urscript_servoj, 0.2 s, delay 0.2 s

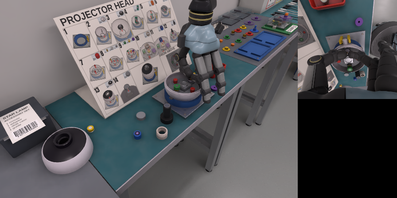R joints 89 69 75 106 -71 70 -150, 547 -415 63, 0 4 -100, -94 33 1, 1, tips 0 -13 157, 30 97 176, 0 11 160, -30 99 175. Torso joints 478. Camera 313 72 439, 49 -57 -66, -78 -62 -4
servoj([1.5560, 1.2122, 1.3020, 1.8518, -1.2402, 1.2176, -2.6233])
rq_move(253)
set_thumb([0.000, -0.013, 0.157])
set_index([0.030, 0.097, 0.176])
set_middle([0.000, 0.011, 0.160])
set_ring([-0.030, 0.099, 0.175])
set_torso([0.478])

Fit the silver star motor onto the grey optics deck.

servoj([1.5522, 1.2147, 1.2990, 1.8465, -1.2382, 1.2217, -2.6264])
rq_move(233)
set_thumb([0.000, -0.022, 0.158])
set_index([0.030, 0.119, 0.161])
set_middle([0.000, 0.015, 0.160])
set_ring([-0.030, 0.123, 0.159])
